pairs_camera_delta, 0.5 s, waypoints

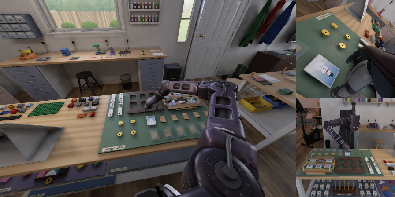R 20 86 657, 1 80 60, -99 9 -9, 44, tips 13 0 105, 12 78 105, 5 36 62, -8 34 56, -18 33 50. Base. Camera 567, 0 -76 -65

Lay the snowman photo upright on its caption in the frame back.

position x=+3 y=+38 z=-13 rotation rx=-7.8 ry=+0.9 rz=-0.5 grip=-1 thumb thumb_x=+0 thumb_y=+0 thumb_z=+0 index index_x=+0 index_y=+0 index_z=+0 middle middle_x=+0 middle_y=+0 middle_z=+0 ring ring_x=+0 ring_y=+0 ring_z=+0 little little_x=+0 little_y=+0 little_z=+0 | base forward=+0 left=+0 turn_left=+0.0
